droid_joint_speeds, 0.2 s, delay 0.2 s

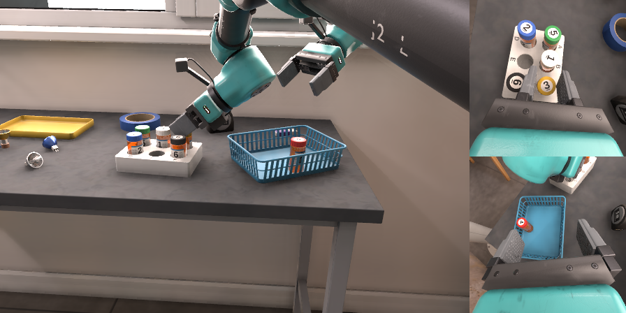R joints 5 55 61 37 74 68, 744 -189 169, -4 83 -56, 100 6 1, 94. L joints -16 72 53 101 -63 105, 826 67 81, 51 58 -64, 75 -66 0, 37. Camera 111 393 335, 77 -50 -38, -54 -84 2

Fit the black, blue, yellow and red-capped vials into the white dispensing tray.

[0.00, 0.00, 0.00, 0.00, 0.00, 0.00, 0.00, -0.13, -0.18, 0.26, 0.02, -0.07, 0.01, 0.60]
